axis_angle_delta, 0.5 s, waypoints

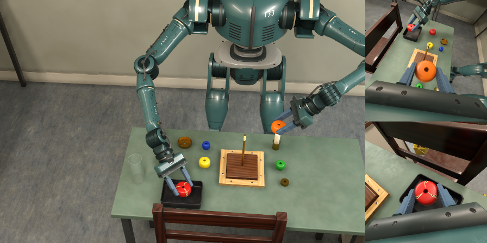R 665 -221 68, 52 51 -68, 70 -72 -1, 55. L 493 112 248, 8 -72 -69, -99 -11 -1, 49. Base. Camera 1668 -62 1464, -69 -10 -72, -11 99 -3

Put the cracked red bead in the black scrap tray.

right position: -0.1 -0.1 -3.4; rotation: -0.58 -0.02 0.81 0.8; gripper: 4.5
left position: 0.0 0.0 0.0; gripper: 3.9
base: 0.0 0.0 0.0
